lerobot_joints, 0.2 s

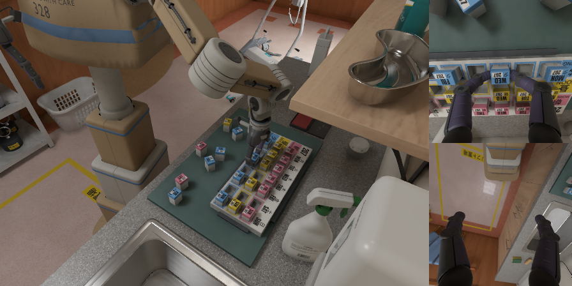R joints 116 -6 -89 100 -84 25 108, 284 -12 1274, 0 0 -100, 0 100 0, 126, tips 0 -74 146, 0 74 147. L joints 69 42 135 101 62 -20 113, 45 570 965, -1 0 -100, -97 24 0, 28, tips 0 23 145, 0 -22 146. Torso joints 742. Base. Camera 671 660 1640, -67 -25 -70, -35 94 1
{"right_j1.pos": 116.1, "right_j2.pos": -5.8, "right_j3.pos": -88.7, "right_j4.pos": 100.0, "right_j5.pos": -83.7, "right_j6.pos": 25.2, "right_j7.pos": 107.5, "right_grip.pos": 100, "right_thumb_x.pos": 0.0, "right_thumb_y.pos": -74.4, "right_thumb_z.pos": 146.1, "right_index_x.pos": 0.0, "right_index_y.pos": 73.6, "right_index_z.pos": 146.7, "left_j1.pos": 69.2, "left_j2.pos": 41.9, "left_j3.pos": 135.0, "left_j4.pos": 100.8, "left_j5.pos": 62.2, "left_j6.pos": -20.4, "left_j7.pos": 112.6, "left_grip.pos": 22, "left_thumb_x.pos": 0.0, "left_thumb_y.pos": 22.7, "left_thumb_z.pos": 145.5, "left_index_x.pos": 0.0, "left_index_y.pos": -22.2, "left_index_z.pos": 146.4, "t1.pos": 741.6, "forward.pos": 0.0, "left.pos": 0.0, "turn_left.pos": 0.0}

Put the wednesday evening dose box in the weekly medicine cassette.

{"right_j1.pos": 116.1, "right_j2.pos": -5.8, "right_j3.pos": -88.7, "right_j4.pos": 100.0, "right_j5.pos": -83.7, "right_j6.pos": 25.2, "right_j7.pos": 107.5, "right_grip.pos": 100, "right_thumb_x.pos": 0.0, "right_thumb_y.pos": -74.4, "right_thumb_z.pos": 146.1, "right_index_x.pos": 0.0, "right_index_y.pos": 73.6, "right_index_z.pos": 146.7, "left_j1.pos": 69.5, "left_j2.pos": 41.8, "left_j3.pos": 134.7, "left_j4.pos": 101.1, "left_j5.pos": 62.4, "left_j6.pos": -20.3, "left_j7.pos": 112.5, "left_grip.pos": 27, "left_thumb_x.pos": 0.0, "left_thumb_y.pos": 25.7, "left_thumb_z.pos": 145.5, "left_index_x.pos": 0.0, "left_index_y.pos": -26.2, "left_index_z.pos": 146.4, "t1.pos": 741.6, "forward.pos": 0.0, "left.pos": 0.0, "turn_left.pos": 0.0}
